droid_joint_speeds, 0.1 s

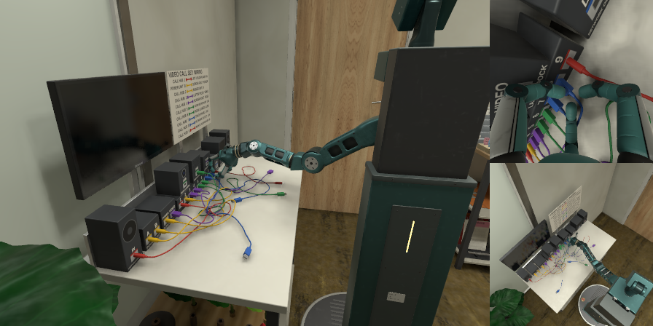R joints -72 45 54 37 -28 146, 242 702 32, -3 60 -80, -6 -80 -60, 24, tips 0 -20 137, 18 11 136, -17 10 136. Torso joints 547. Base. Camera -883 282 535, 91 22 -35, 23 -97 -1

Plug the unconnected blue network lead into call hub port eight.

[0.04, -0.25, 0.73, -0.38, -0.42, 0.45, 0.84, 0.000, 0.000, 0.000, 0.000, 0.000, 0.000, 0.000, 0.000, 0.000, 0.000, 0.000, 0.000, 0.00]
